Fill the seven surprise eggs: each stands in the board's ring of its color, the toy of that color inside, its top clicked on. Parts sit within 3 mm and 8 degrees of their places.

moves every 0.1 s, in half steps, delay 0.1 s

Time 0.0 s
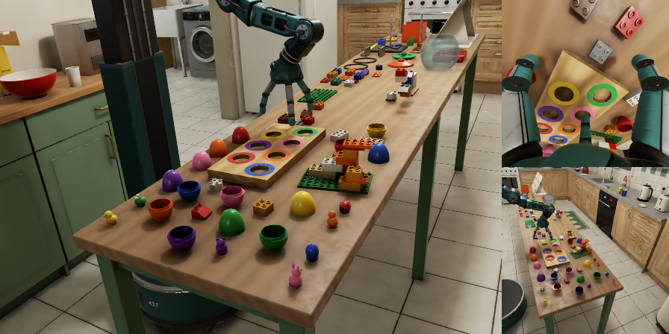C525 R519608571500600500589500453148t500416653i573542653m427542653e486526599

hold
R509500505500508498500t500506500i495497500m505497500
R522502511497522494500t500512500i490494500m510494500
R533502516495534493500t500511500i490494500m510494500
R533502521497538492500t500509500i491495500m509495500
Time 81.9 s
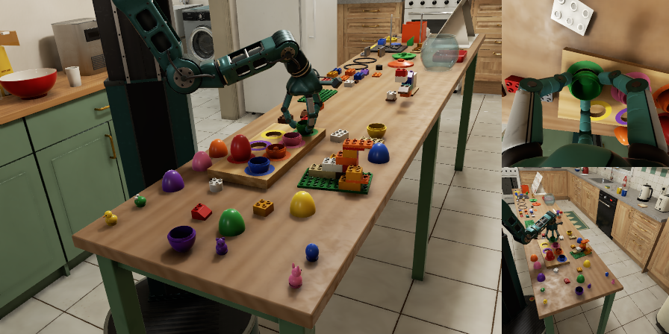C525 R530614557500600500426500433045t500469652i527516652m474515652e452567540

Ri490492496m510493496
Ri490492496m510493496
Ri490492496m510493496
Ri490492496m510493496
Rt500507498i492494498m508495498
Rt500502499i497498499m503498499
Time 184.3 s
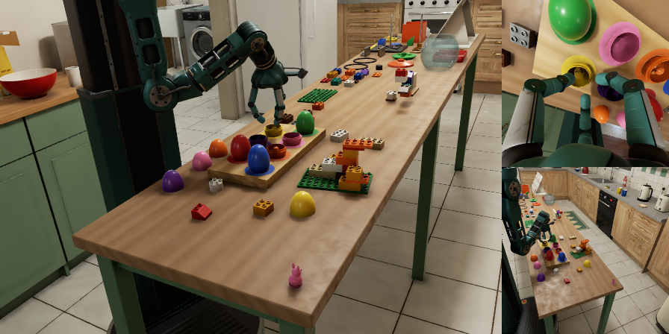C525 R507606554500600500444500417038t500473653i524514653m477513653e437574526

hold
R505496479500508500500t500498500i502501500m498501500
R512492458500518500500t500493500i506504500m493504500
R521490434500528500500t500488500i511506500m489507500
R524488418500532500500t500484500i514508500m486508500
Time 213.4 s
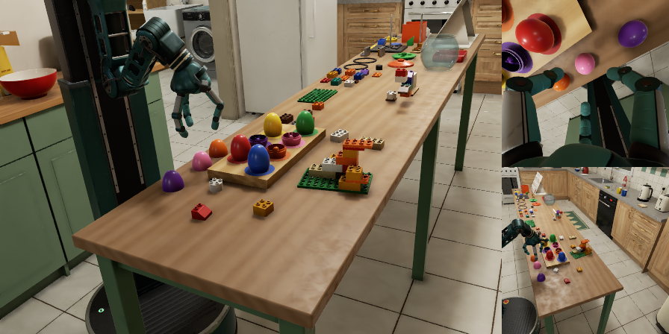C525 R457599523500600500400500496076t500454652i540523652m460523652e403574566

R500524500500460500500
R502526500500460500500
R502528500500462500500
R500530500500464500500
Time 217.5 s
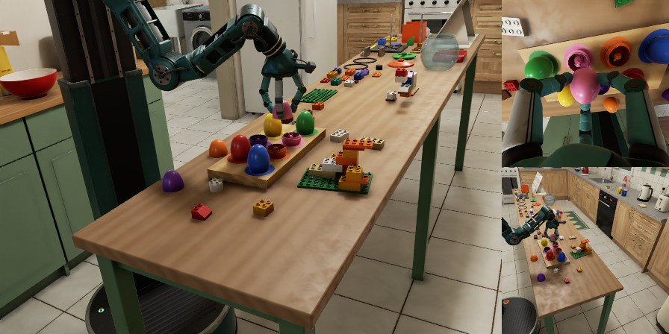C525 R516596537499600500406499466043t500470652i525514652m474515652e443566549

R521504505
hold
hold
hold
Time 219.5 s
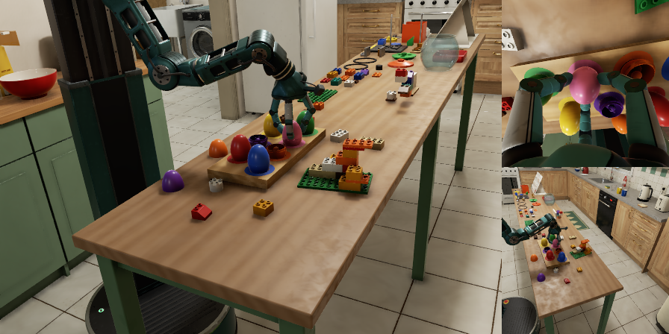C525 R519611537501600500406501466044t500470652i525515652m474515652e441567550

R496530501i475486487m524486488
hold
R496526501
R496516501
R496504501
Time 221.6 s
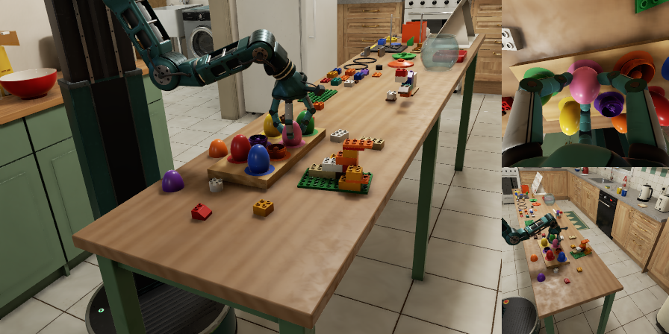C525 R519610537500600500406500466044t500469652i525515651m474515651e441567550

Rt500515494i480488491m520488491
Rt500506498i492495497m508495497
Rt500499500i501500500m499500500
Rt500499500
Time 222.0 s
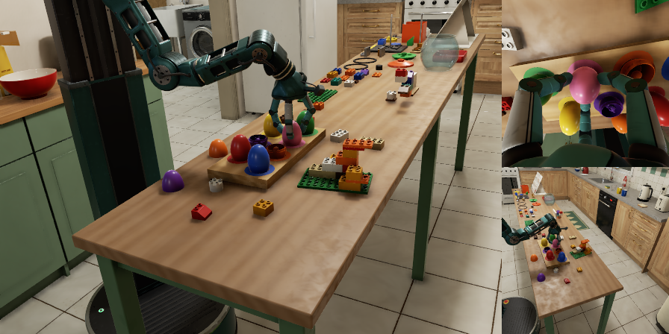C525 R519610537500600500406500466046t500468652i526515652m473516651e441567550

Rt500498500i501501500m499501500
Rt500498500i501501500m499501500
Rt500495500i505503500m496502500
Rt500493500i508504500m493504500
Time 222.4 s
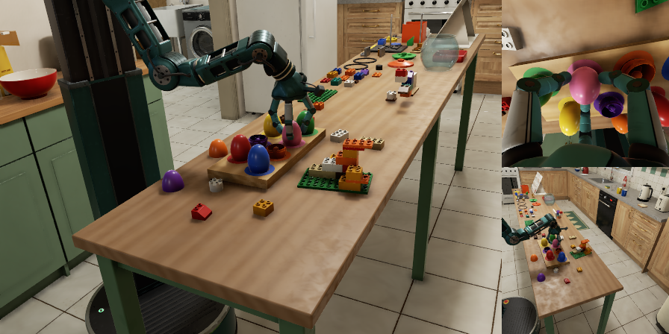C525 R519611537500600500406500466051t500465652i529517652m471517652e441567550

Rt500495501m494503501
Ri504502501
hold
hold
R498480500t500498500i501501500m498501500
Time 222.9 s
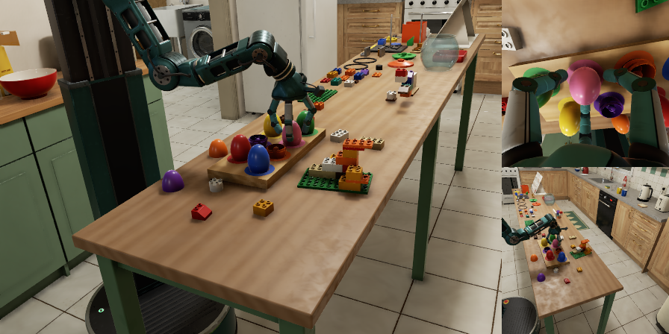C525 R519611537500600500406500466064t500460653i535520652m465520652e441567550

R492460501t500493500i505503500m494503500
R472444502500496500500
R448442505500492500500
R421454509500484500500
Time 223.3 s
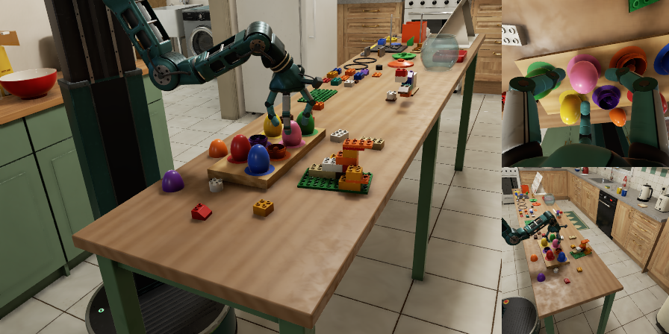C525 R515602537500600500407500464075t500454653i539523653m460523653e438568550

R401472512500474500500
R391494514500468502500
R389510514500464502500
R393526511500462502500
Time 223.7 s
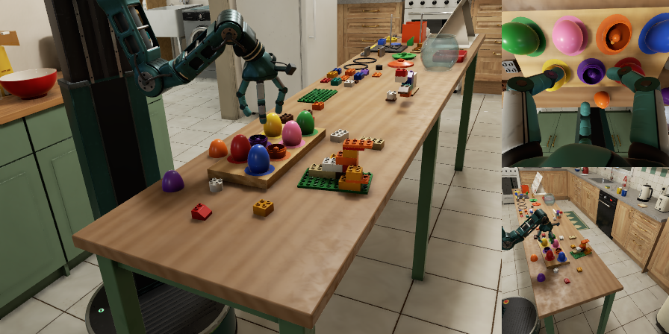C525 R495597540501600499415501447077t500453653i540523653m460523652e424572553

R397536513500464502500
R409540511500472502500
R423538509500480502500
R442530506500488502500
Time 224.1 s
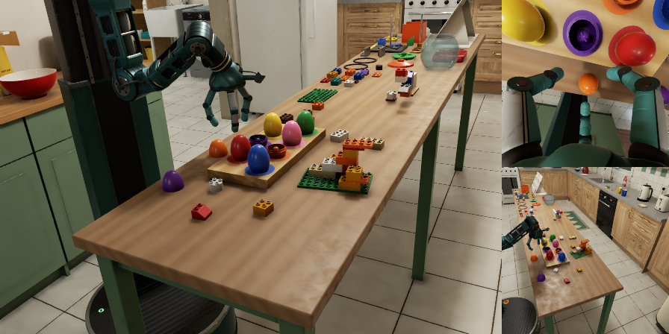C525 R475605542501600500429500429077t500453653i540523653m460523652e408574560

R460522504500492502500
R480512503
R494506501
hold
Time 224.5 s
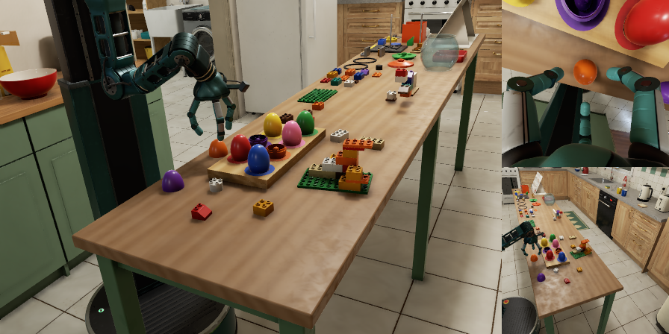C525 R468608543500600500433500426077t500453653i540523653m460523652e403574563

R500500500
R500502500t500503500i497499500m502499500
R500522500t500505500i496497500m504497500
R498544500t500505500
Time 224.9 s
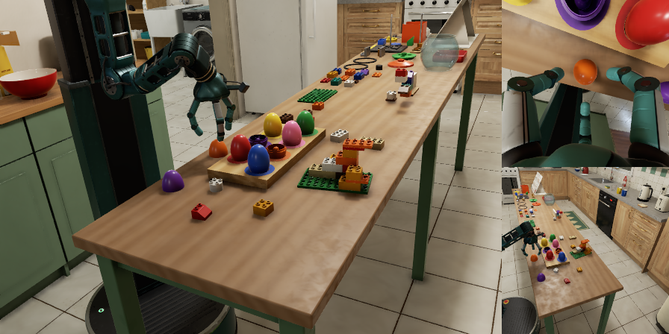C525 R468610543500600500433500426073t500456653i538522653m461523653e403574563

R498552500t500505500i495497500m504497500
R500548500t500505500i495497500m504497500
R500536500t500505500i495497500m504497500
R500526500t500506500i495497500m504497500
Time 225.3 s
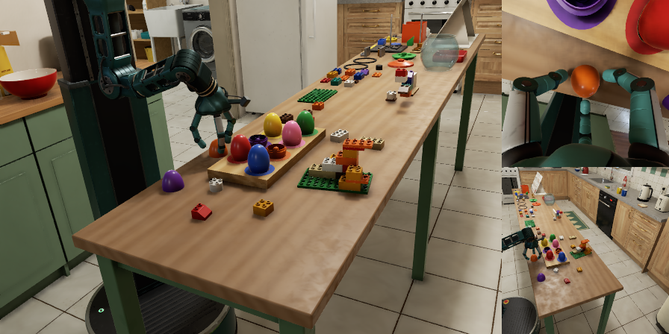C525 R467620543500600500433500426060t500462653i533519653m466520653e401574565

Rt500506500i495497500m505497500
Rt500506500i495497500m505497500
R500500500t500506500i495497500m505497500
Rt500506500i495497500m505497500
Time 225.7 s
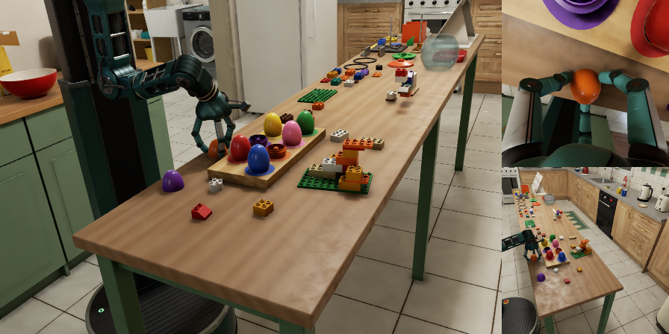C525 R467621543500600500433500426049t500468653i528516653m471517653e400574565

Rt500504498i495497498m505497498
Rt500511495i485491493m515491494
Rt500519492i476486488m524486489
R502496500t500521491i474485486m526485487
R504480497
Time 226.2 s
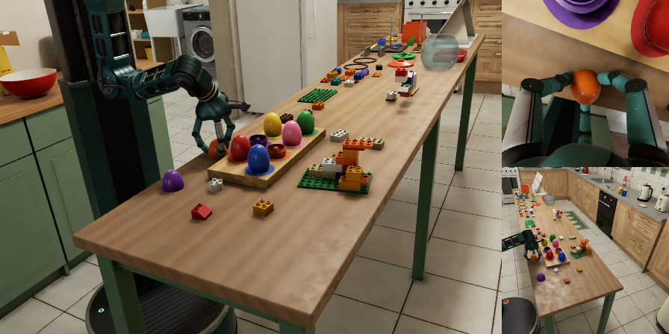C525 R467621543500600500433500426045t500470652i526515652m472516652e400574565

R511458494500502500500i475486487
R526438484500508500500
R541424474500512500500
R552416466500520500500
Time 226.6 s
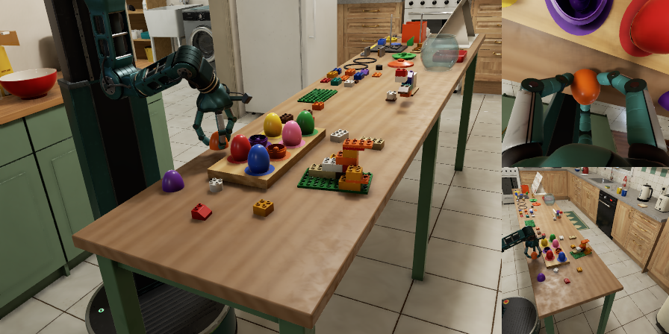C525 R470614541500600500431500428043t500471652i525515652m473516652e404574563

R561412461500526500500
R569416458500530500500
R576426453500530500500
R583452448500530500500
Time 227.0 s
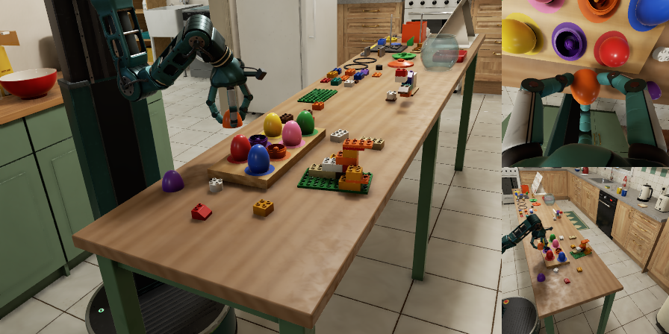C525 R484594533500600500418500443043t500471652i525515652m473516652e425572550

R589480445500530500500
R581508448500526500500
R568528456500520500500
R548534469498512498500
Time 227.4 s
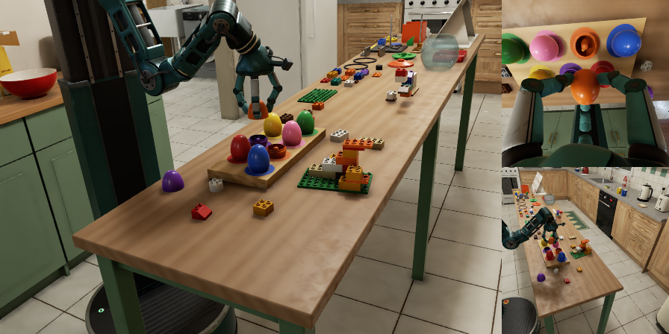C525 R501591522499600500408499460043t500471652i525515652m473516652e437567543

R531530479498508498500
R517518490
hold
hold
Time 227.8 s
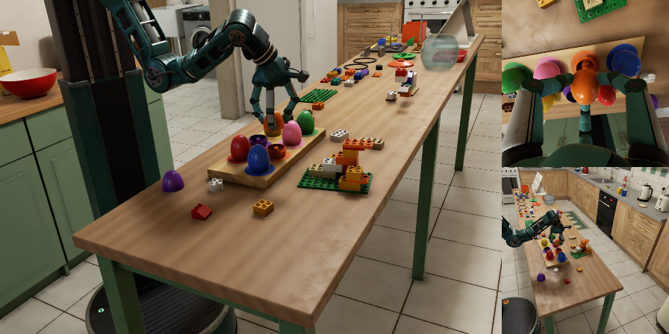C525 R507596518499600500406499465043t500471652i525515652m473516652e439566542

hold
R496522501497500492500
R494542499494500487500
R490552501493500483500
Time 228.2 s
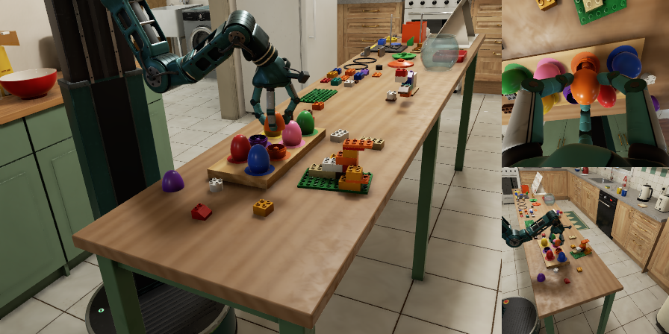C525 R507598518502600499407501465043t500471652i525515652m473516652e438567543

R492548503493498481500
R494538503494500487500
R498524500
R506512497500500500500
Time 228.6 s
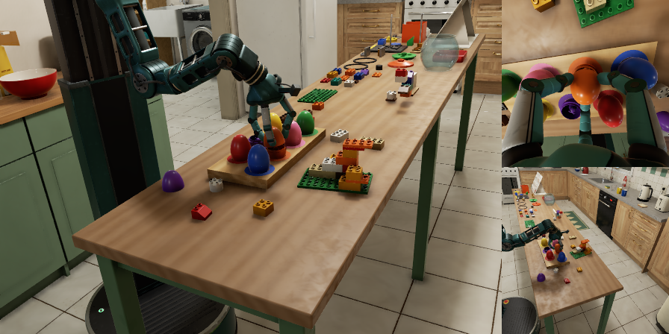C525 R506608518513599494407510464044t500471652i526515652m473516652e428571548

R510506497503500504500
R509504495506500515500
R508508497510500525500
R504510499509500519500
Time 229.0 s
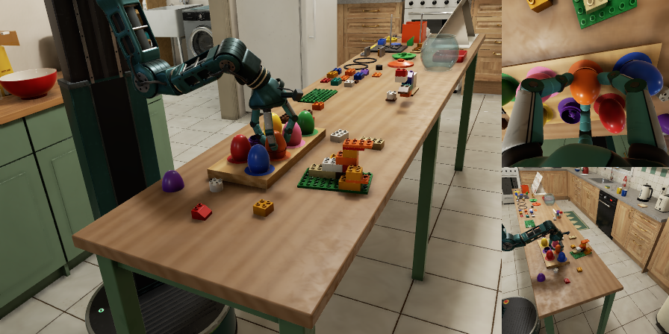C525 R507610518509600496407507464044t500471652i526515652m473516652e431570546

R500514500
R496520501
R496526503
R496528503
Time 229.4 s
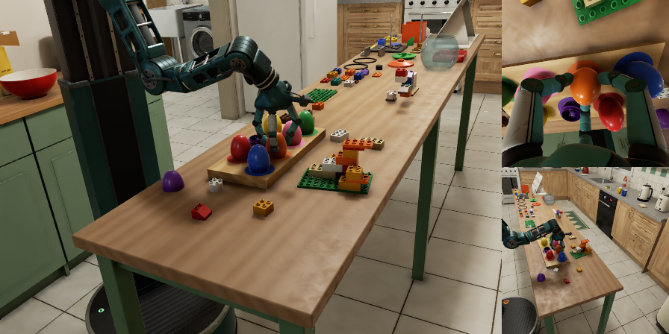C525 R508610517501600500407501465044t500471652i526515652m473516652e436568544

R498530500
R498528500
R496526501
R496516501
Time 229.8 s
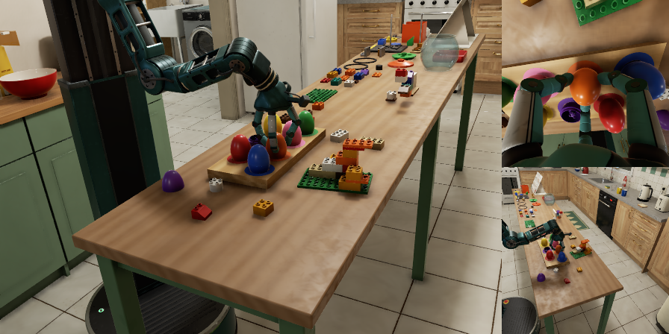C525 R508611517502600499406501465044t500471651i526515651m473516651e436568544

R496504501
R498492500
R498482502
R498478502
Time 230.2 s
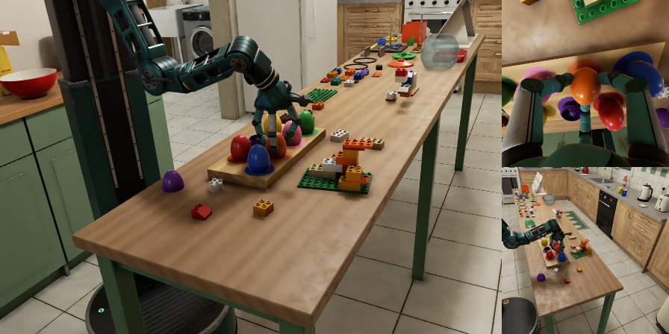C525 R508609517500600500406500465044t500471652i526515652m473516651e436568544

R498484500
R498492500
hold
hold
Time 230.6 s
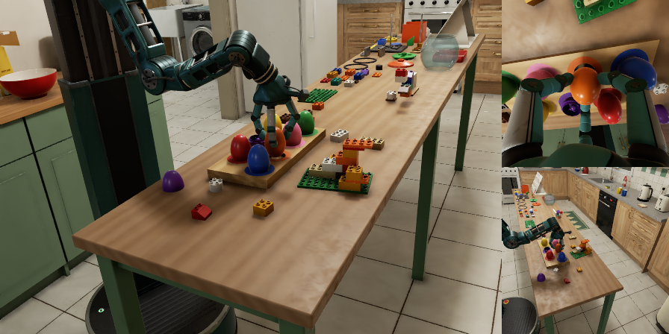C525 R507607518500600500407500465044t500471652i526515652m473516651e436568544

hold
R500510502
R500518502
R500520502
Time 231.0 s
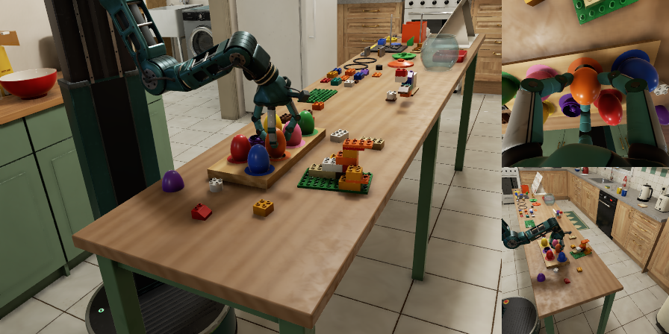C525 R507609518500600500406500465044t500471652i526515652m473516651e436568544

R500516500
hold
hold
Rt500515494i481489491m519489492
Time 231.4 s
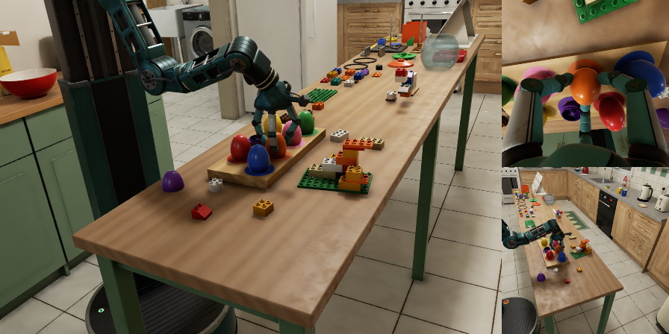C525 R507611518501600500407501464044t500471652i526515652m473516651e435568544

Rt500505498i493496498m507496498
Rt500499500i501500500m499500500
Rt500499500
Rt500499500i501501500m499501500
Rt500498500i501501500m498501500
Rt500494500i505503500m495503500
Rt500491500i508504500m493504500
